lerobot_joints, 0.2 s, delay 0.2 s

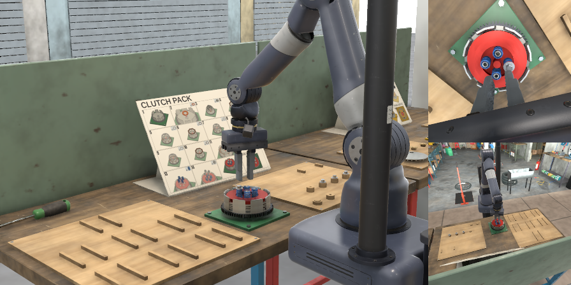R joints -11 27 105 0 48 27, 422 70 968, 0 0 -100, 28 96 0, 19. Torso joints 546. Base. Camera -756 1048 1422, 78 -58 -23, -60 -80 -2
{"j1.pos": -10.8, "j2.pos": 27.0, "j3.pos": 105.1, "j4.pos": 0.1, "j5.pos": 47.8, "j6.pos": 27.1, "grip.pos": 18, "t1.pos": 546.3, "forward.pos": 0.0, "left.pos": 0.0, "turn_left.pos": 0.0}

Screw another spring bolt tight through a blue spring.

{"j1.pos": 0.7, "j2.pos": 26.1, "j3.pos": 105.3, "j4.pos": 0.5, "j5.pos": 48.5, "j6.pos": -1.9, "grip.pos": 18, "t1.pos": 546.3, "forward.pos": 0.0, "left.pos": 0.1, "turn_left.pos": 0.0}
